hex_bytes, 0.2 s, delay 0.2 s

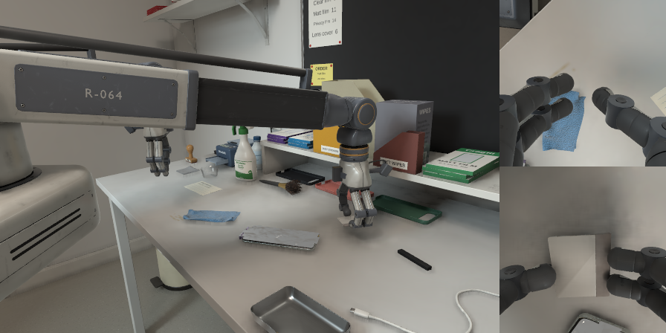R 209 347 703, 0 100 0, 14 0 -99, 37, tips 0 -29 129, 12 26 130, -12 26 130. L -250 249 886, 1 100 2, 11 -2 99, 15, tips 0 17 146, 12 -15 147, -12 -16 147. Camera 1138, -2 28 96, 100 6 0

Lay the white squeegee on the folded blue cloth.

6106E079A7FF801897D32800800800800800800800800800800800800800800800E10800800800800800800800800800
